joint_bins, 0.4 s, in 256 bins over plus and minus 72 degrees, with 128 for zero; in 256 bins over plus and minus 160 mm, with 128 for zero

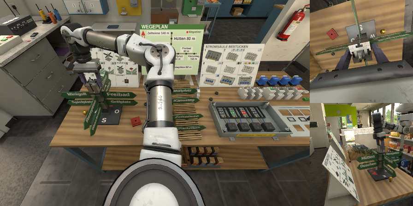R joints 10 107 -92 77 -64 96 -111, 716 297 1060, -17 0 -99, 1 100 0, 61. Torso joints 675. Base. Camera 248 -1 1462, 65 -1 -76, -2 -100 0

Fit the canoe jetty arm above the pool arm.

131 135 130 122 128 130 137 48 128 128 128 128
